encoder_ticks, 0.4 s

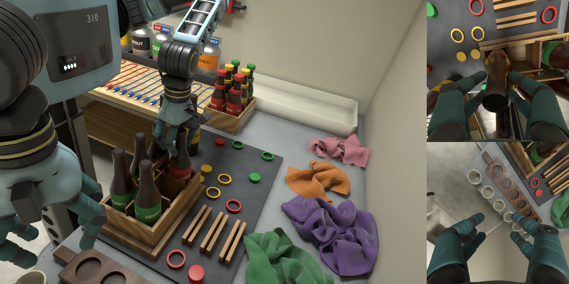R joints 103 75 -86 108 98 -104 -16, 429 -351 310, 0 0 -100, 64 77 0, 43, tips 19 -29 131, 19 30 131, -19 30 131, -19 -29 131. L joints 116 16 -117 110 -70 66 -16, 374 13 198, -1 2 -100, -18 -98 -1, 35, tips 19 26 131, 19 -26 131, -19 -24 131, -19 25 131. Torso joints 743. Base. Camera 651 -456 608, -28 76 -59, 90 42 11
3215,2897,1066,3277,3162,868,1868,43,19,-29,131,19,30,131,-19,30,131,-19,-29,131,3372,2227,720,3301,1249,2797,1861,35,19,26,131,19,-26,131,-19,-24,131,-19,25,131,743,0,0,2048

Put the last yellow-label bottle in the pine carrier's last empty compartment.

3215,2898,1066,3278,3162,868,1868,43,19,-29,131,19,30,131,-19,29,131,-19,-30,131,3424,2257,777,3299,1315,2868,1847,35,19,26,131,19,-25,131,-19,-25,131,-19,26,131,743,0,0,2048
